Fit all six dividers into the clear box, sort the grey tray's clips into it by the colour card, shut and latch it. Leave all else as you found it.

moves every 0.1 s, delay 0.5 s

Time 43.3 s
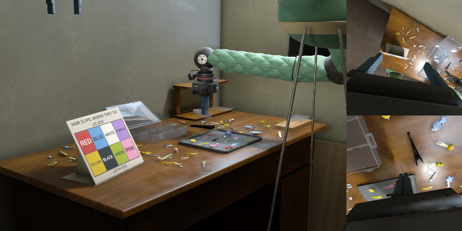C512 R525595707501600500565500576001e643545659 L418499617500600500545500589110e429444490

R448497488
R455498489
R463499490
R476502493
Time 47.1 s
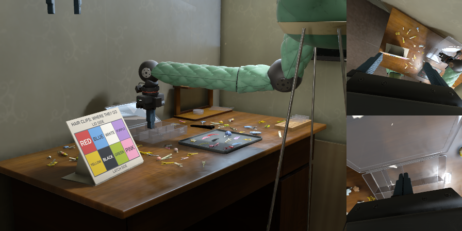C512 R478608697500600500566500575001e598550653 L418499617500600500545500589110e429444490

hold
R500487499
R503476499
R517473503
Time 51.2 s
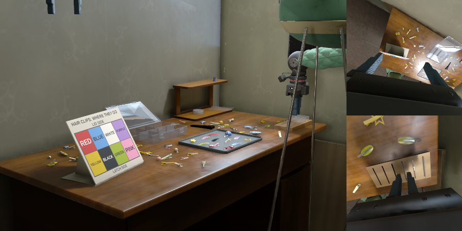C512 R628602734500600500565500576016e710516641 L418498617500600500545500589110e429444490

R501502499
R500500499
R500499498500500500484
hold
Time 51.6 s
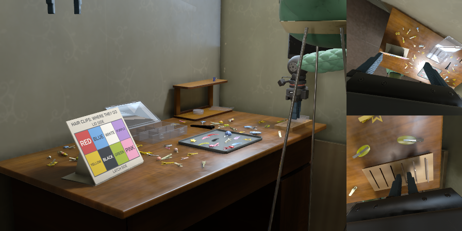C512 R628607734500600500564500577016e708518642 L418499617500600500545500589110e429444490

hold
hold
hold
hold
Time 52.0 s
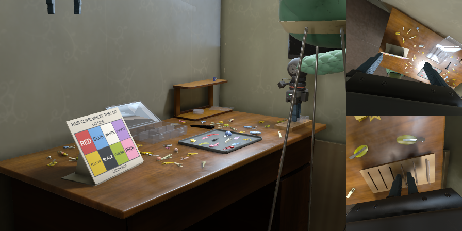C512 R628608734500600500564500577016e708518642 L418498617500600500545500589110e429444490

R501488499
R499476498
R491468495
R479467491
R465478487
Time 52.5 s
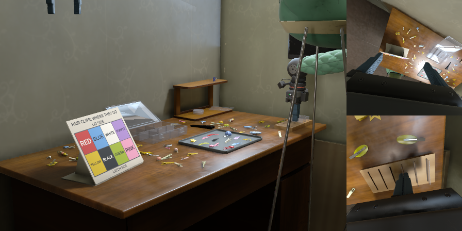C512 R628608734500600500564500577001e708518642 L418498617500600500545500589110e429444490

R454491483
R448497481500501500500
R448498481
R448499481
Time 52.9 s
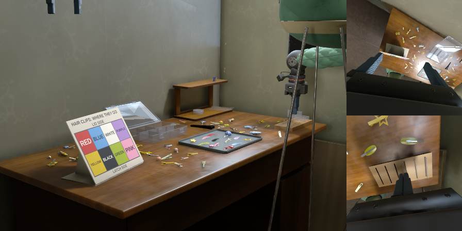C512 R625599733500600500564500577001e710516642 L418498617500600500545500589110e429444490

R448498480
R450498480
R450498480
R449498480
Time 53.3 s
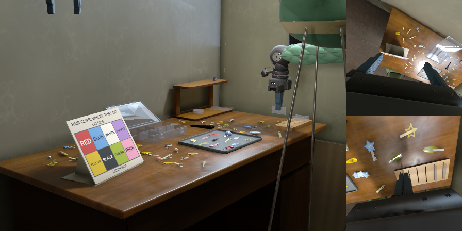C512 R605595726500600500565500576001e704519646 L418499617500600500545500589110e429444490

R449498481
R448498480
R449498481
R449498480
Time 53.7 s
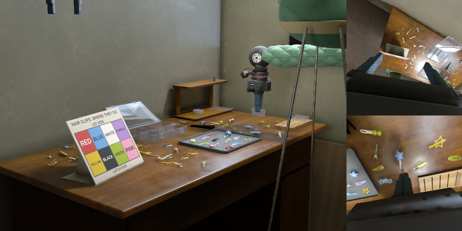C512 R580595717500600500565500576001e689527653 L418498617500600500545500589110e429444490

R450498480e451522502
R450498481
R449498480
R449498481
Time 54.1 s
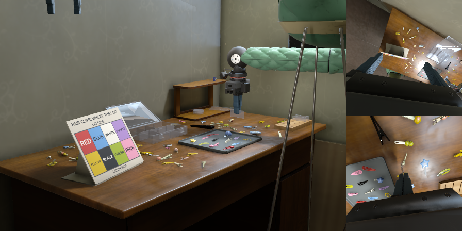C512 R558595709500600500565500576001e673535656 L418499617500600500545500589110e429444490

R448498480
R449498481500501500500
R450498481
R449498480
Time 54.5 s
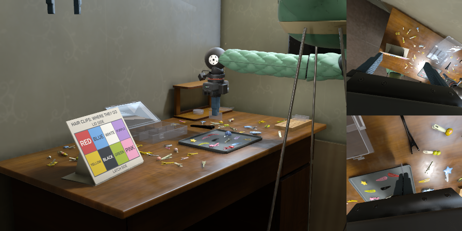C512 R536595701500600500565500576001e655543657 L418498617500600500545500589110e429444490

R450498481
R456498483
R465499486
R478503490
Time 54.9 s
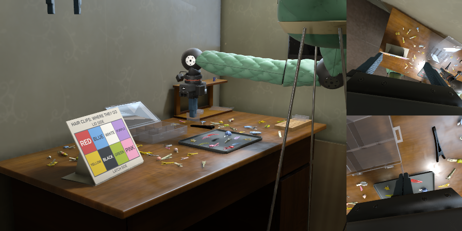C512 R513595694501600500566500575001e634549656 L418499617500600500545500589110e429444490

R489506495
R496504497
hold
hold
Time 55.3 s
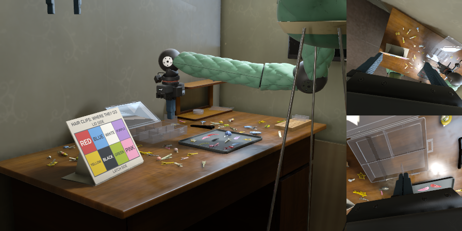C512 R494596687501600500566500576001e616551653 L418499617500600500545500589110e429444490

hold
R501503500
R501508501
R501507500
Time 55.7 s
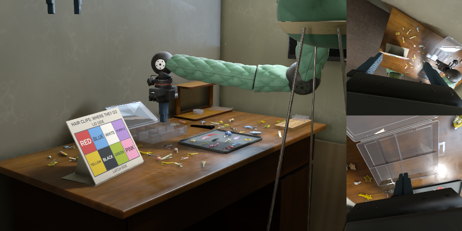C512 R491598686500600500566500575001e613552652 L418498617500600500545500589110e429444490

R501504499
hold
R501500498
hold
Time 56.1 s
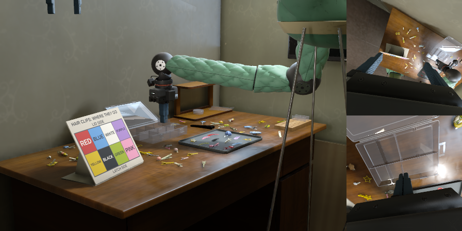C512 R491600686500600500566500576001e613552652 L418499616500600500545500589110e429444490

R500500498
R499500498500499500500
hold
hold
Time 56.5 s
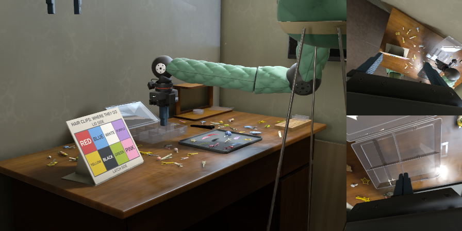C512 R491601686500600500566500576001e613552652 L418499617500600500545500589110e429444490

R502498500
hold
R501499499
hold
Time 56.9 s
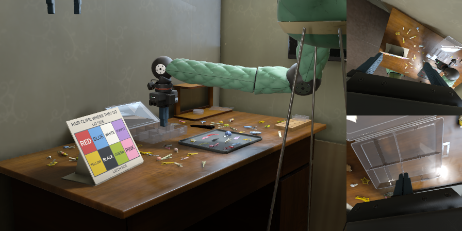C512 R491602686500600500565500576001e613552651 L418499617500600500545500589110e429444490

hold
hold
R500504499
R501509499
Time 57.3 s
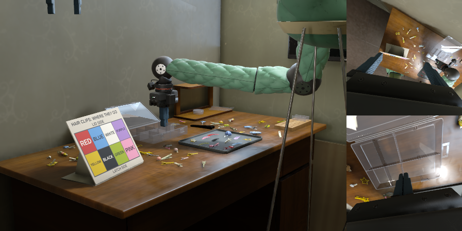C512 R491602686500600500565500576001e613552652 L418498617500600500545500589110e429444490

R501511499
R500511499
R500508499
R501504499501500500515
hold
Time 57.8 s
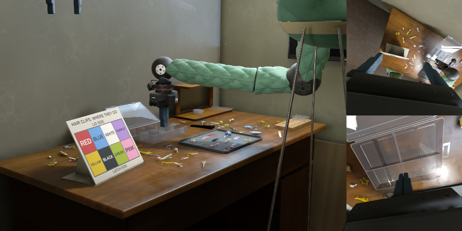C512 R491604686500600500565500576001e613552651 L418498617500600500545500589110e429444490

hold
hold
hold
hold
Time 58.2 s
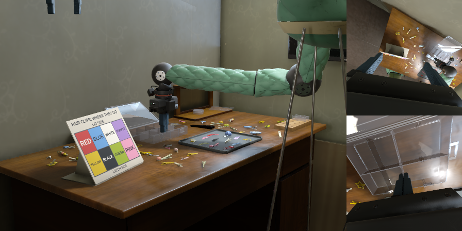C512 R491608686500600500565500576001e613553650 L418499617500600500545500589110e429444490

R500487499
R503477499
R515474505
R530478510
R543486515
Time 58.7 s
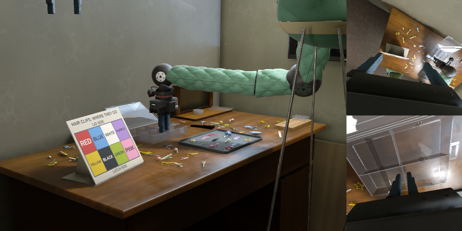C512 R491609686500600501565499576016e613553650 L418498617500600500545500589110e429444490

R551494518
R552499518
R553499519
R551499519
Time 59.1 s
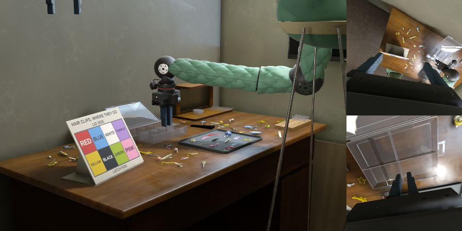C512 R497600688500600501565499576016e619551653 L418499617500600500545500589110e429444490

R553499520500500500500
R553499518
R553499519
R552498519
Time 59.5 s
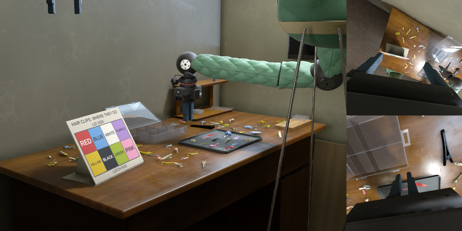C512 R519599696500600501565500576016e639547656 L418498617500600500545500589110e429444490

R552499519
R553499519
R552499518e531485497
R553498519
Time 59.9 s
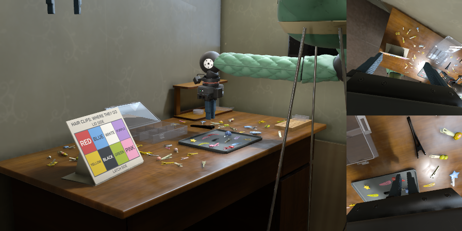C512 R539599704500600500565500576016e655543657 L418498617500600500545500589110e429444490

R553498519
R553498519
R552499518
R552499518
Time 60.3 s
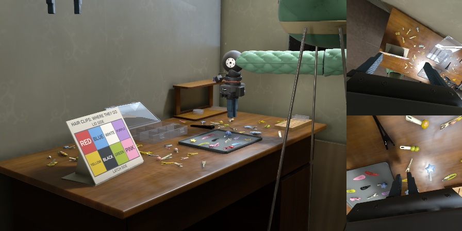C512 R564599714500600500565500576016e677533656 L418498617500600500545500589110e429444489

R553499519
R552499519
R551498519
R553499519
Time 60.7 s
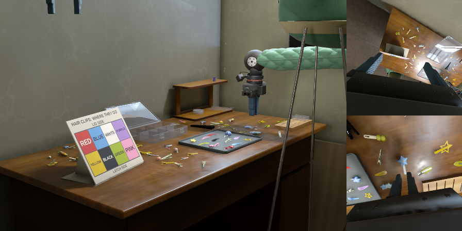C512 R584599721500600500565500576016e689526654 L418498617500600500545500589110e429444489

R551499518
R547499516
R538499513
R526502509
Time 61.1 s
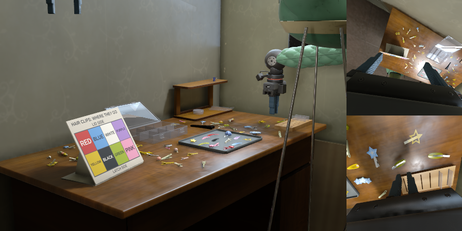C512 R609599731500600500565500576016e703517649 L418498617500600500545500589110e429444490

R515505505
hold
R502500499
hold
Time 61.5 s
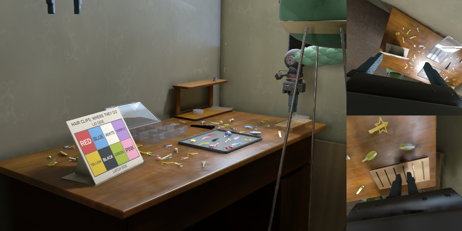C512 R627599738500600500565500576016e709513646 L418498617500600500545500589110e429444489

hold
R500503499
R500508499
R500510499
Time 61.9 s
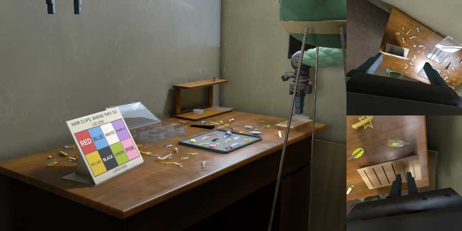C512 R632601740500600500565500576016e711512645 L418499617500600500545500589110e429444490

R500510499
R500508499500499500500
R501505498
R501502499
R501501499
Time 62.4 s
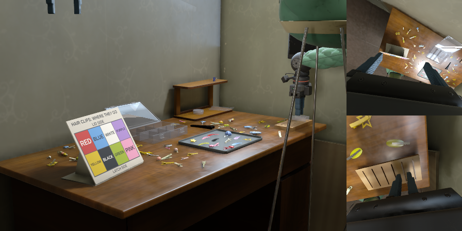C512 R633604740500600500565500576016e710513645 L418498617500600500545500589110e429444490

R500499499
hold
R500498499500500500484
hold
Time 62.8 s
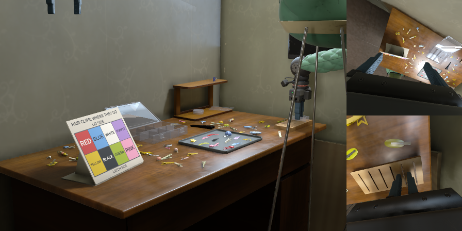C512 R633608740500600500564500577016e709514645 L418499617500600500545500589110e429444490

hold
hold
hold
hold
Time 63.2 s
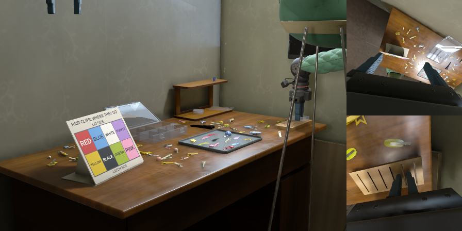C512 R632608740500600500564500577016e709514646 L418498617500600500545500589110e429444490

R501487498
R499475498
R489468496
R476468493
R461478490
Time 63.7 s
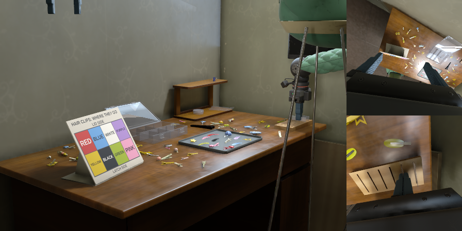C512 R632608740500600500564500577001e708514646 L418498617500600500545500589110e429444490

R450491487
R446498486
R446498487
R445498487
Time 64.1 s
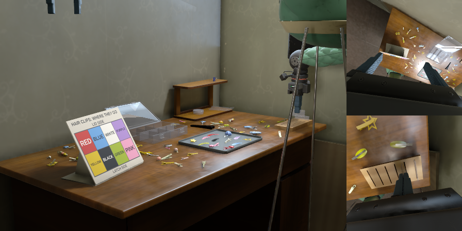C512 R629599739500600500564500577001e710512646 L418498616500600500545500589110e429444489

R445498486
R445498485
R446498486
R447498486500501501500
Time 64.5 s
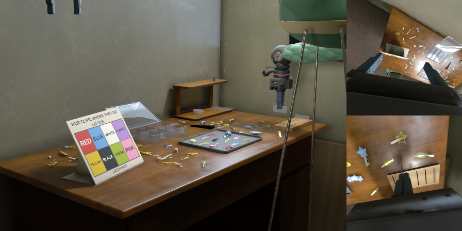C512 R605595734501600500564500577001e701516654 L418499617500600500545500589110e429444490

R445498486e455524510
R445498485e452523509
R446498486e451521509
R446498486e450519507
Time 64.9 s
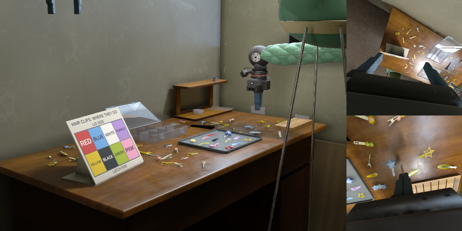C512 R582595728501600500564499577001e687522660 L418498617500600500545500589110e429444489

R446498486e448519506
R445497486e446518505
R445498486e444518503
R446498486
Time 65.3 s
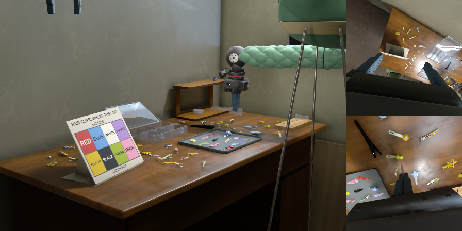C512 R558595723500600500565500576001e670531664 L418498617500600500545500589110e429444489

R445498486
R446498486
R445497486
R445498486
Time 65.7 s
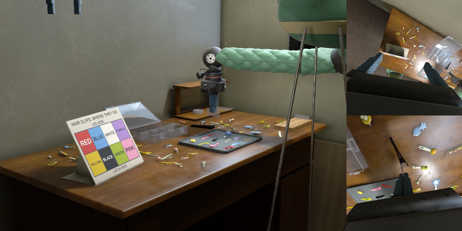C512 R537595718500600500565500576001e655536665 L418499617500600500545500589110e429444489

R448498486
R454498487
R461498490
R476502494
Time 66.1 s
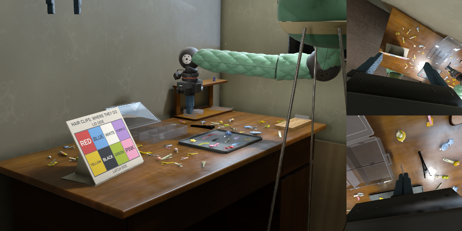C512 R513596712500600500565500576001e634542665 L418499617500600500545500589110e429444489

R487506495
R496505498
hold
hold
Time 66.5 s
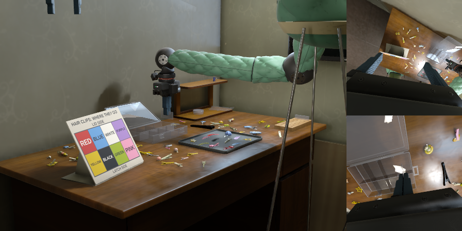C512 R490596707500600500565500576001e609544663 L418499617500600500545500589110e429444489

hold
R501503498
R501507497
R501507497
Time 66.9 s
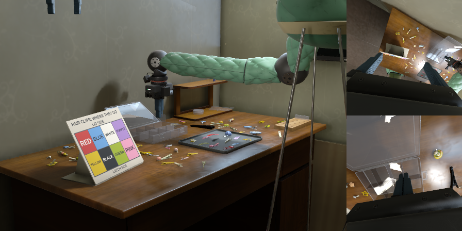C512 R486598706500600500565500576001e606544662 L418498617500600500545500589110e429444489

R500503499
R500501500
R500500500
hold
R501499499
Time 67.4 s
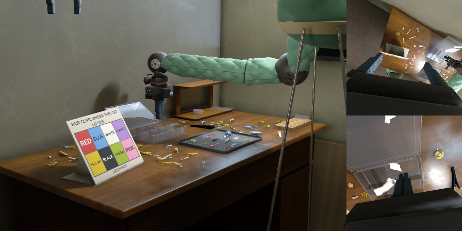C512 R486600706500600500565500576001e606545661 L418499616500600500545500589110e429444489

R502499500
hold
hold
R500498498
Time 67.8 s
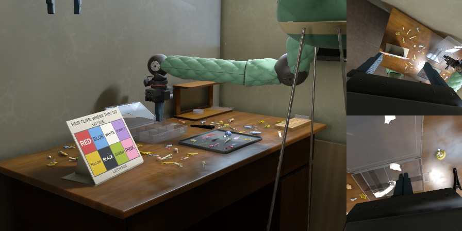C512 R486602706500600500565500576001e605545661 L418498617500600500545500589110e429444489

R500499498
R500500498
hold
hold
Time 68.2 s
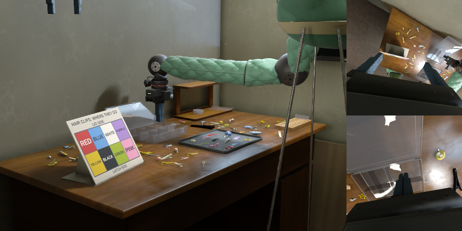C512 R486602706500600500565500576001e606545661 L418498617500600500545500589110e429444489

hold
R500503499
R500508499
R501511499
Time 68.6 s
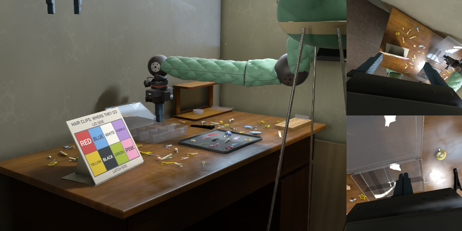C512 R486602706500600500565500576001e606545661 L418498617500600500545500589110e429444489

R501511499
R501508499
R501504499500499500515
hold
hold
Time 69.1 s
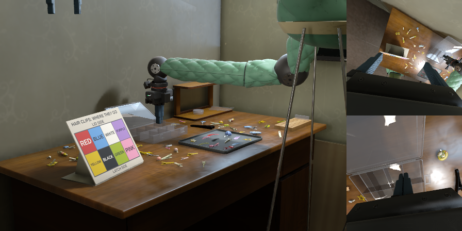C512 R486605706500600500565500576001e605546660 L418498617500600500545500589110e429444489

hold
R500498499
hold
hold
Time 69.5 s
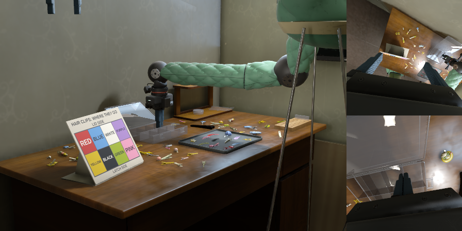C512 R486609706500600500564500577001e605546660 L418498617500600500545500589110e429444489

hold
R501486499
R504475500
R517473503
R533479507
R546487511
